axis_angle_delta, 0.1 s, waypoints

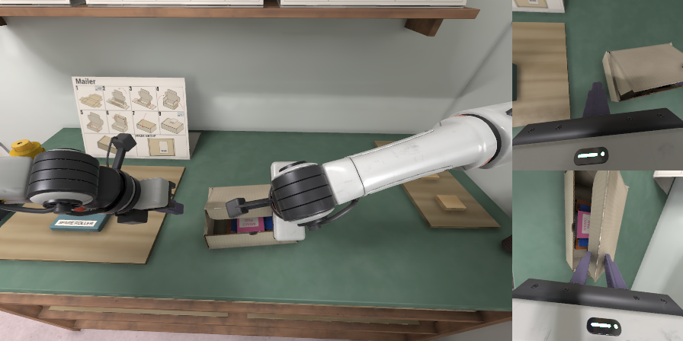R 448 -62 135, 55 0 -83, 83 0 55, 32. L 450 178 125, 44 -19 -88, -4 -98 20, 0. Base. Camera 151 -3 537, 72 -3 -69, -3 -100 0

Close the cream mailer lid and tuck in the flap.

right position: -1.3 -0.1 -2.5; rotation: 0.16 -0.98 0.09 1.2; gripper: 4.3
left position: 0.8 1.2 1.9; rotation: -0.43 0.89 -0.17 18.8
